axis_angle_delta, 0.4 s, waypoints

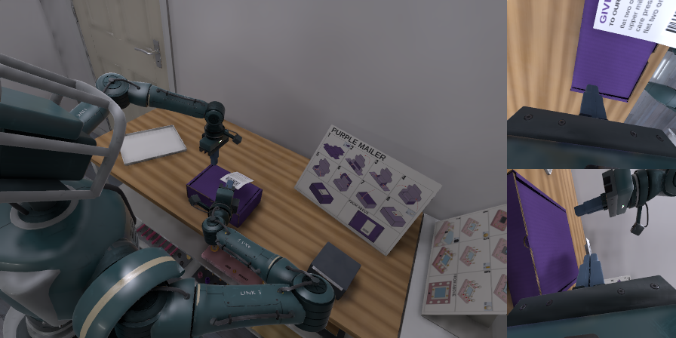R 473 -41 166, 84 52 -16, 17 3 98, 0. L 539 100 137, 0 1 -100, -99 -14 0, 0. Base. Camera 3 -446 821, 61 41 -68, 64 -76 10

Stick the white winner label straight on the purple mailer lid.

right position: 0.3 4.9 -2.6; rotation: 0.00 0.00 1.00 1.0; gripper: 0.2
left position: 0.0 -0.1 0.1; rotation: 0.25 -0.97 -0.01 0.9; gripper: 0.2
base: 0.0 0.0 0.0
